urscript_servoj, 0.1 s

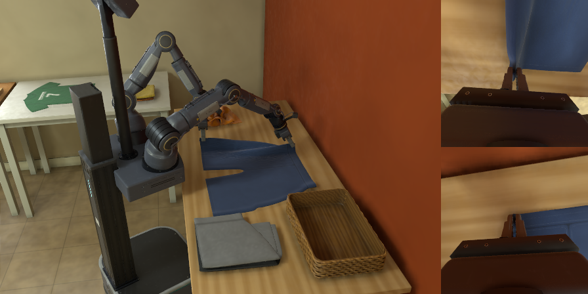R joints -7 74 -18 50 -29 33 50, 748 -230 45, 45 -22 -87, -46 -89 -2, 5. L joints -23 48 -1 112 -35 32 25, 396 54 66, 0 0 -100, -47 -88 0, 7. Torso joints 537. Base. Camera -542 -1582 1111, 46 73 -50, 84 -55 -3
servoj([-0.1211, 1.2932, -0.3218, 0.8755, -0.5081, 0.5757, 0.8766]) # right
rq_move(243) # right
servoj([-0.3953, 0.8388, -0.0235, 1.9546, -0.6036, 0.5593, 0.4316]) # left
rq_move(238) # left
set_torso([0.537])
set_base([0.000, 0.000, 0.0000])

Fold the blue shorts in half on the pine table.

servoj([-0.1252, 1.2446, -0.3295, 0.9243, -0.5019, 0.5649, 0.8922]) # right
rq_move(248) # right
servoj([-0.4394, 0.7825, 0.0216, 1.9493, -0.5656, 0.6433, 0.4299]) # left
rq_move(249) # left
set_base([0.000, 0.000, 0.0003])
